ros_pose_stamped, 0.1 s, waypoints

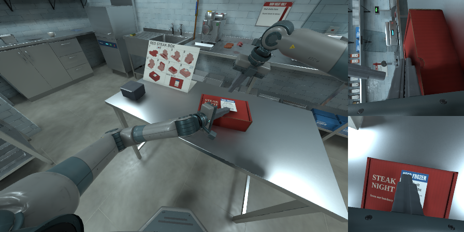R 682 -251 159, 27 17 -95, -19 -96 -22, 0. L 585 -222 98, 59 -79 -16, -20 4 -98, 0. Base. Head 4 45. Camera 137 5 487, 71 5 -71, 8 -100 0
right_pose: {position: {x: 0.6822, y: -0.2512, z: 0.1594}, orientation: {x: -0.981, y: 0.110, z: -0.125, w: 0.100}}
right_gripper: {position: 0.0000}
left_pose: {position: {x: 0.5852, y: -0.2222, z: 0.0982}, orientation: {x: -0.287, y: 0.704, z: -0.629, w: 0.163}}
left_gripper: {position: 0.0001}
base: {forward: 0.0000, left: 0.0000, turn_left: 0.000}
head: {pan: 0.075, tilt: 0.781}

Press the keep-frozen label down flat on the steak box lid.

right_pose: {position: {x: 0.6822, y: -0.2512, z: 0.1094}, orientation: {x: -0.981, y: 0.110, z: -0.125, w: 0.101}}
left_pose: {position: {x: 0.5791, y: -0.2206, z: 0.0982}, orientation: {x: -0.287, y: 0.704, z: -0.629, w: 0.163}}
left_gripper: {position: 0.0000}
base: {forward: -0.0002, left: -0.0004, turn_left: 0.000}
head: {pan: 0.063, tilt: 0.780}
